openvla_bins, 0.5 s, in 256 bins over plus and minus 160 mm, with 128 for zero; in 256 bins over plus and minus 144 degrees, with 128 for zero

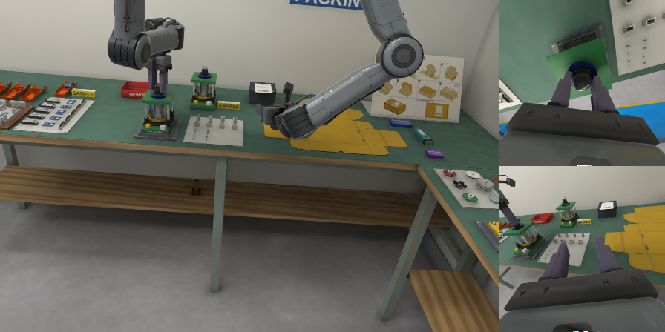R 58 -188 1302, -29 -32 90, 96 -8 28, 48. L -336 -291 1470, -9 85 51, 87 31 -37, 36. Base. Camera 1501, 9 -85 -51

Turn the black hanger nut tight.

128 128 128 128 128 128 131 128 128 128 129 121 124 0 128 128 128
